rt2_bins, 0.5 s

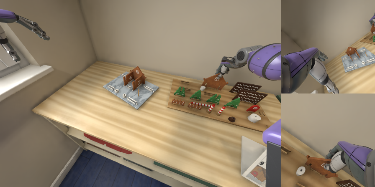R 443 -726 114, 0 0 -100, 72 -69 0, 3, tips 15 37 124, 23 55 125, 7 55 125, -10 40 62. L 650 151 374, 17 -20 -97, -63 74 -26, 96, tips 15 12 123, 21 -106 124, 4 -106 125, -13 -107 122. Base. Camera 161 -35 512, 64 -30 -71, -43 -91 0

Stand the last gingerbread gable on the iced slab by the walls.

0 152 176 168 128 128 119 255 128 128 128 128 128 128 128 128 128 128 129 125 128 128 128 128 128 128 0 128 128 128 128 128 128 128 128 128 128 128 128 128 128 128
